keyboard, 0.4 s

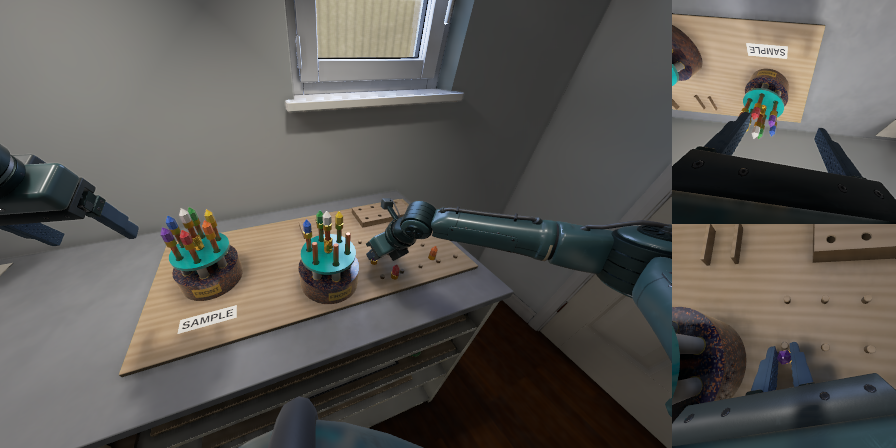R 108 450 475, -29 85 44, 84 1 55, 18. L -358 212 265, -8 89 44, -99 0 -17, 90. Base. Head -8 36. Camera 497, 0 59 81, 100 0 0

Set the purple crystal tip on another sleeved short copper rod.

R> a2 r56 s2 x6
